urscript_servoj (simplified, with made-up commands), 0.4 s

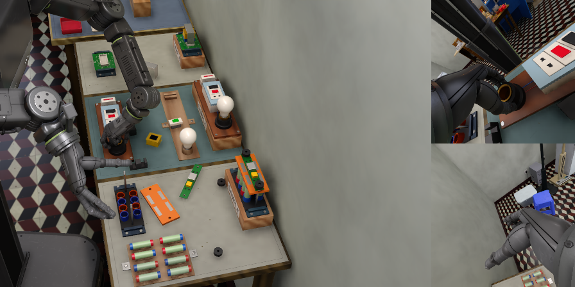R joints 23 127 -19 141 -121 64 16, 425 -429 529, 92 0 -39, -19 -88 -44, 81, tips 13 -10 103, 18 89 104, 3 90 105, -11 90 102, -24 88 86. L joints 50 39 -96 89 95 -71 -116, 312 158 43, 0 -1 -100, 94 35 0, 40, tips 15 -11 104, 20 -64 105, 5 -64 105, -9 -36 47, -19 -36 42. Torso joints 884. Base. Camera 565 -1099 1339, 3 70 -71, 100 2 6
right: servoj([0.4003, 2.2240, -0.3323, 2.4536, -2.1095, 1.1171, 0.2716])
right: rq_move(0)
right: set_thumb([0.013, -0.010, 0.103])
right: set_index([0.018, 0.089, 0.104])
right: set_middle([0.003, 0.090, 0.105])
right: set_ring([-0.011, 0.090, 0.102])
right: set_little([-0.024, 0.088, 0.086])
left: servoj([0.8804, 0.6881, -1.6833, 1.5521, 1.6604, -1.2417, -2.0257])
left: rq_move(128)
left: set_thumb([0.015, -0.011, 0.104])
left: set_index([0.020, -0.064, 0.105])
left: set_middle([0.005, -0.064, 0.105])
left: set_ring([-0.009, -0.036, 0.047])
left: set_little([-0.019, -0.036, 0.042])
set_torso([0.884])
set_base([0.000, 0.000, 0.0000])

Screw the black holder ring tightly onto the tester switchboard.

right: servoj([0.4010, 2.2241, -0.3329, 2.4548, -2.1102, 1.1167, 0.2722])
left: servoj([1.1552, 0.4584, -2.1130, 1.5190, 1.7011, -1.2845, -2.3831])
left: rq_move(175)
left: set_thumb([0.013, -0.035, 0.099])
left: set_index([0.019, -0.053, 0.103])
left: set_middle([0.005, -0.054, 0.103])
left: set_ring([-0.009, -0.036, 0.046])
left: set_little([-0.018, -0.036, 0.042])
set_base([0.000, 0.000, -0.0002])
